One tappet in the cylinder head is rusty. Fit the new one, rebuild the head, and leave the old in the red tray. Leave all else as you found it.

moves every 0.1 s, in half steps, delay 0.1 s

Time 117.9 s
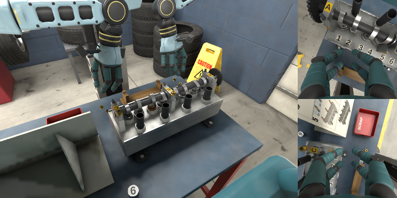C542 R462575357477596484444500583020t519482631i519518631m481518631r481482631e403514340 L523581389525594477430501428020t519518631i519482631m481482631r481518631e570497435

R530472443500632500500 L482454440502632501500
R531484439500632500500 L481458437502632501500
R531492434500632500500 L482466433502630501500
R529496433500630500500 L481472427501630503500
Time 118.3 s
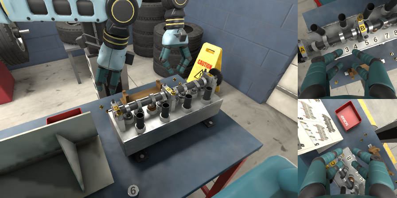C542 R467569348471596505515500599020t519482631i519518631m481518631r481482631e407509340 L520574380503595469400501495020t519518631i519482631m481482631r481518631e571489441

R527504437500622500500 L480478425502630501500
R523516446500606500500 L478484424502632501500
R516528460498578499500 L477486423502632501500
R508536477498548499500 L476490424502630501500
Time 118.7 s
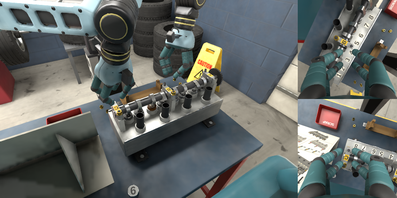C542 R472570338480595523575500566020t519482631i519518631m481518631r481482631e408511340 L517571368482596477423501563020t519518631i519482631m481482631r481518631e569487436

R502532489498524499500 L474498430499622502500
R501522496498512499500 L475510440499608502500e453542419
L481524459499578502500e457536434
R499504502 L489534476498548499500
